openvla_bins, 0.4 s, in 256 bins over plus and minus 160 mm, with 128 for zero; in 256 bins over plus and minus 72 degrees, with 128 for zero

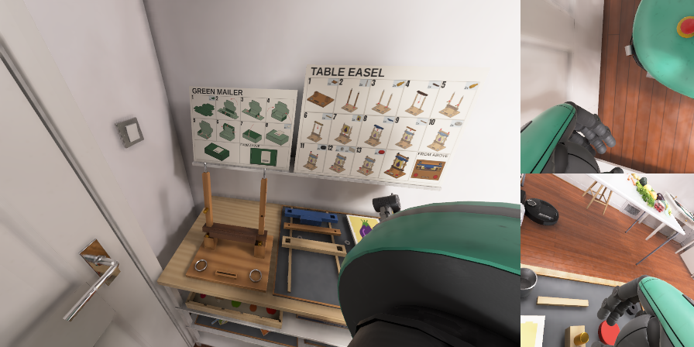R 513 298 638, 0 85 52, 76 34 -56, 25, tips 15 27 125, 24 67 125, 7 67 126, -10 40 66, -22 39 60. L -301 980 253, 26 95 -16, 51 -28 -81, 25, tips 15 -27 124, 21 -67 126, 4 -66 125, -12 -68 122, -27 -70 109. Base. Head -36 31. Camera 1451, 1 -85 -53

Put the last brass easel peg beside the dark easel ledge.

127 142 145 129 127 127 67 128 128 128 128 128 128 128 128 128 128 128 128 128 128 128 128 128 128 128 128 128 67 128 128 128 128 128 128 128 128 128 128 128 128 128 128 128 128 128 128 128 128
